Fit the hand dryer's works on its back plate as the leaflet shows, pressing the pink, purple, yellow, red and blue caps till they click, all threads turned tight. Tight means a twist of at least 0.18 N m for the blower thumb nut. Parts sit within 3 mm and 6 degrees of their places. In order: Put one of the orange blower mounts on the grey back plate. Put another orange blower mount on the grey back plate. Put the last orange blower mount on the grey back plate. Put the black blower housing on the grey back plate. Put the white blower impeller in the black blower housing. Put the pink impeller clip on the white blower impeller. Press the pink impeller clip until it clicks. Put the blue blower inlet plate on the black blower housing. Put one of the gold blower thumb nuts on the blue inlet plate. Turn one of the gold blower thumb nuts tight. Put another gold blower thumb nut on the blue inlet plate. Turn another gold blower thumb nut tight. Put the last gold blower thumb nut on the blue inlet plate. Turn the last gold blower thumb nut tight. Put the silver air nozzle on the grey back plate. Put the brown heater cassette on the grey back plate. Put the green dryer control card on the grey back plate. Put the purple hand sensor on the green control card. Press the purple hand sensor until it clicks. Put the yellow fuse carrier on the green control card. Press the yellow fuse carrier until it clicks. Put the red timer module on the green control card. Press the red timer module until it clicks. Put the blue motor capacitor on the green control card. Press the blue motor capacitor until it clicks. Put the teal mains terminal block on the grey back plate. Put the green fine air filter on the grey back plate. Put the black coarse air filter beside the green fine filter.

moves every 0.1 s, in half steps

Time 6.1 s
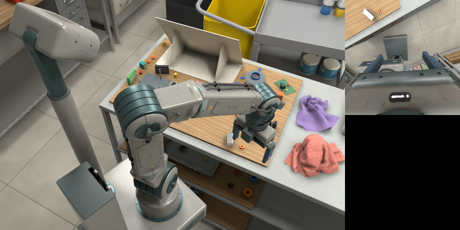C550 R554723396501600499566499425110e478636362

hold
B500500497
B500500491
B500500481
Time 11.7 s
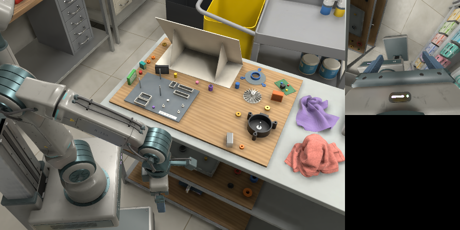C550 R485723364500600499508499400110e404636381

B500500581
B500500582
B500500582
B500500581
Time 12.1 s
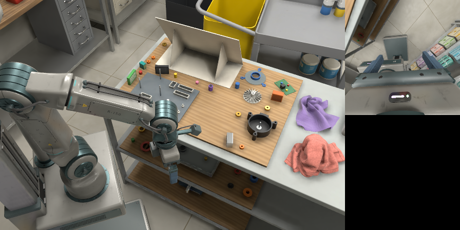C550 R489723383500600499529499404110e406636383

B500500579
B500500576
B500500573
B500500568
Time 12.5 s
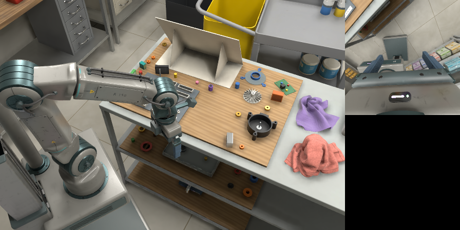C550 R488723406501600499553499415110e408636385

B500500561
B500500554
B500500547
B500500540
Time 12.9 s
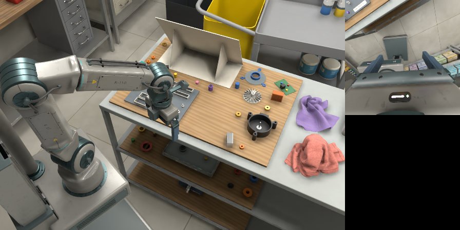C550 R485723421501600499566499425110e409636386

B500500532
R500500498 B500500523
B500500513
R502500498 B501500506
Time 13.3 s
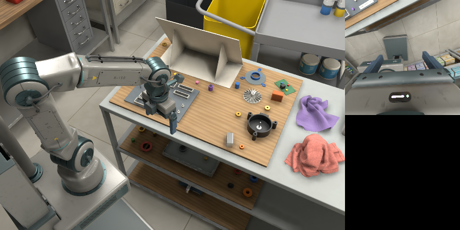C550 R483723425501600499570499429110e409636387

B509500510
B523501524
B538502541
R502502506 B549503552
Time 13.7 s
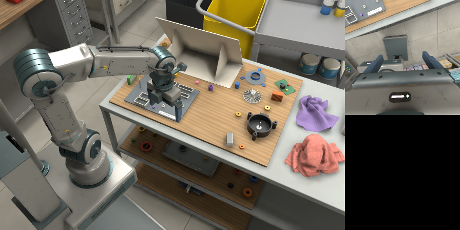C550 R488723441501600500576499435110e416636394

R500500504 B555503557
B556503558
B552503554
B543502545
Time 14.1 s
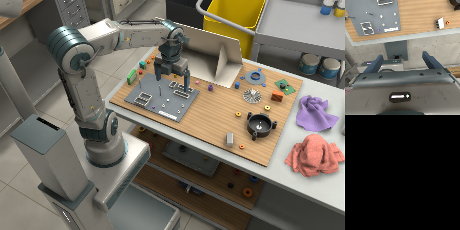C550 R493723475501600499586499450110e430636416

B530501531
B515501514
R500498494
hold
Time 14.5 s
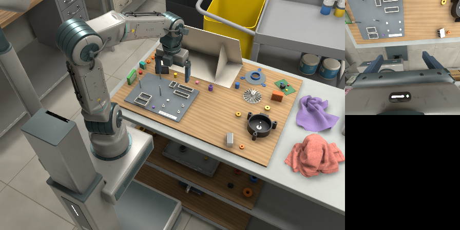C550 R494723482501600499588499453110e434636424

hold
hold
hold
hold
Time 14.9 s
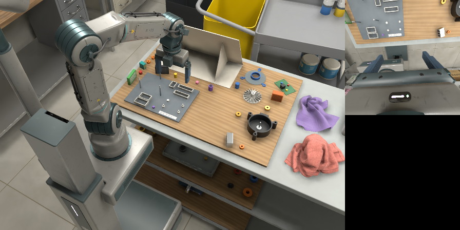C550 R494723482501600500588499453110e434636423

B501500499
B505500496
B508500493
B507500494
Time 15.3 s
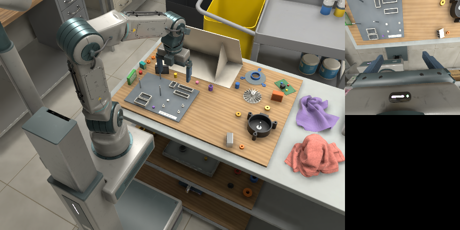C550 R495723483501600500588499452110e435636425

hold
hold
hold
hold
